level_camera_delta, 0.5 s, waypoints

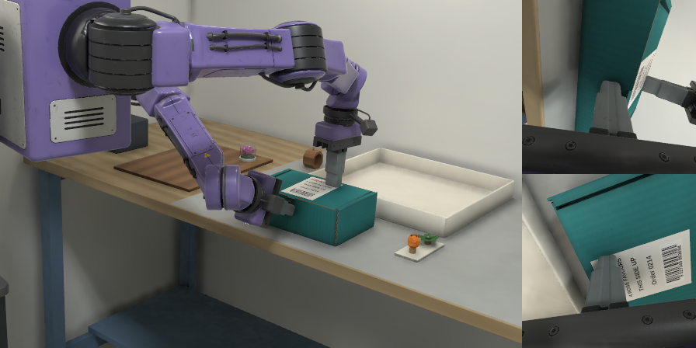R 174 526 1596, -2 100 -2, -70 -3 -71, 0. L 74 559 1508, 57 42 71, 27 -91 33, 0. Base. Camera 614, 1 31 95, 100 -5 0

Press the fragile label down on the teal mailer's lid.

R458505447500499500500 L501500501500500500500 B500500500
